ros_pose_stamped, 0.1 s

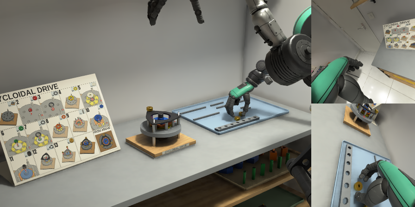R 223 -538 837, 1 -1 -100, 99 16 1, 33, tips 15 23 125, 24 70 125, 6 71 126, -10 40 66, -21 39 59. L 540 188 1366, 0 1 -100, -100 0 0, 96, tips 15 12 123, 21 -106 124, 4 -106 125, -13 -107 122, -28 -104 102. Base. Camera 624 1385 1572, -2 -94 -34, -100 3 0
right_pose: {position: {x: 0.2227, y: -0.5383, z: 0.8370}, orientation: {x: 0.648, y: 0.762, z: 0.000, w: 0.007}}
right_gripper: {position: 0.0328}
right_thumb: {thumb_x: 0.0145, thumb_y: 0.0229, thumb_z: 0.1248}
right_index: {index_x: 0.0238, index_y: 0.0704, index_z: 0.1252}
right_middle: {middle_x: 0.0061, middle_y: 0.0710, middle_z: 0.1257}
right_ring: {ring_x: -0.0100, ring_y: 0.0401, ring_z: 0.0662}
right_little: {little_x: -0.0210, little_y: 0.0394, little_z: 0.0593}
left_pose: {position: {x: 0.5399, y: 0.1880, z: 1.3657}, orientation: {x: -0.707, y: 0.707, z: 0.002, w: 0.002}}
left_gripper: {position: 0.0960}
left_thumb: {thumb_x: 0.0151, thumb_y: 0.0120, thumb_z: 0.1231}
left_index: {index_x: 0.0211, index_y: -0.1057, index_z: 0.1242}
left_middle: {middle_x: 0.0040, middle_y: -0.1062, middle_z: 0.1253}
left_ring: {ring_x: -0.0125, ring_y: -0.1069, ring_z: 0.1215}
left_little: {little_x: -0.0281, little_y: -0.1044, little_z: 0.1022}
base: {forward: 0.0000, left: 0.0000, turn_left: 0.000}

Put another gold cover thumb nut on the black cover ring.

right_pose: {position: {x: 0.2228, y: -0.5394, z: 0.8287}, orientation: {x: 0.648, y: 0.762, z: 0.000, w: 0.008}}
right_thumb: {thumb_x: 0.0146, thumb_y: 0.0228, thumb_z: 0.1249}
right_index: {index_x: 0.0238, index_y: 0.0710, index_z: 0.1259}
right_ring: {ring_x: -0.0100, ring_y: 0.0402, ring_z: 0.0659}
right_little: {little_x: -0.0208, little_y: 0.0394, little_z: 0.0595}
left_pose: {position: {x: 0.5402, y: 0.1878, z: 1.3656}, orientation: {x: -0.707, y: 0.707, z: 0.002, w: 0.002}}
